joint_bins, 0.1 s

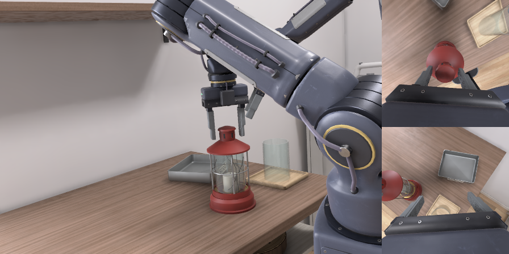R joints 4 23 -3 100 3 34 132, 542 -233 215, 40 28 -88, 57 -82 0, 110. L joints -5 54 45 82 -52 78 -158, 477 -28 197, 0 0 -100, -65 -76 0, 64. Torso joints 559. Base. Camera -114 749 413, 66 -72 -19, -74 -66 -9

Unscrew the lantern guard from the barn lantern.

128 128 128 128 128 128 128 255 128 128 128 128 128 128 128 148 128 128 128 128
